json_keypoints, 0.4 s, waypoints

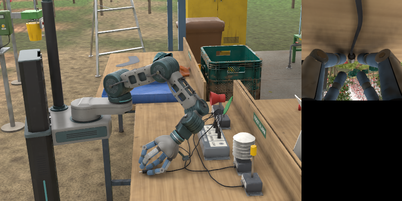R 256 -377 33, -74 9 -67, -56 -64 53, 38, tips 0 -29 157, 29 0 158, 0 28 158, -29 0 157. Base. Camera -72 -1852 847, 22 92 -33, 97 -25 -4
{"arm": {"points": [344.8, -387.6, 112.8, 272.3, -358.7, 17.3, 240.2, -395.7, 47.8], "thumb": [0.0, -28.6, 157.5], "index": [28.7, 0.0, 157.7], "middle": [0.0, 28.1, 157.7], "ring": [-29.0, 0.0, 157.5]}, "base": [0.0, 0.0, 0.000]}

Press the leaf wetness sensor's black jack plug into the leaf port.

{"arm": {"points": [344.4, -387.1, 106.4, 267.8, -363.4, 14.7, 244.5, -390.5, 36.9], "thumb": [0.0, -21.5, 157.6], "index": [21.7, 0.0, 157.8], "middle": [0.0, 18.1, 157.6], "ring": [-18.1, 0.0, 157.4]}, "base": [0.3, 0.0, 0.000]}
